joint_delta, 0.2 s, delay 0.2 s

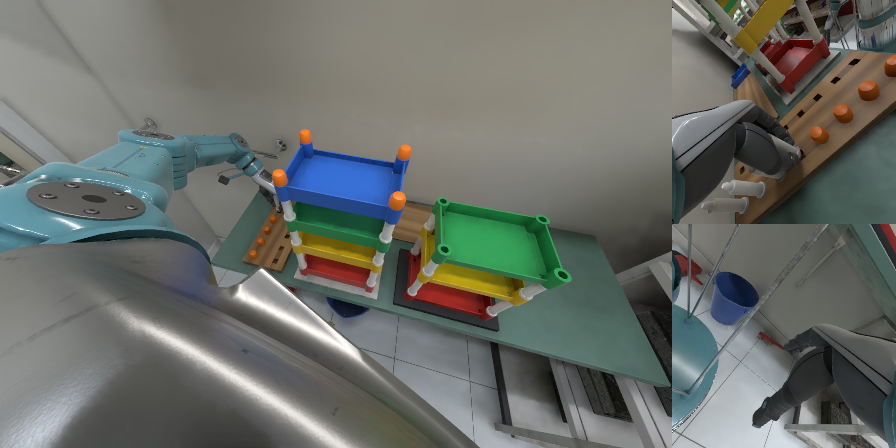R joints -16 29 -54 65 -90 -23 120, 129 -223 600, 4 -4 -100, 92 38 2, 96, tips 15 -12 123, 21 106 124, 4 106 125. L joints 49 65 -76 43 139 -70 -115, 380 526 874, 0 -2 -100, -33 94 -2, 10, tips 15 -33 124, 21 -58 125, 4 -58 124. Torso joints 412. Base. Head 38 53. Camera 95 46 1460, 47 37 -80, 62 -79 0

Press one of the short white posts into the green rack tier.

R499501501503502500497500t500500500i500500500 L586539487651435541663490t502486496i499512496m500502499 B500500500
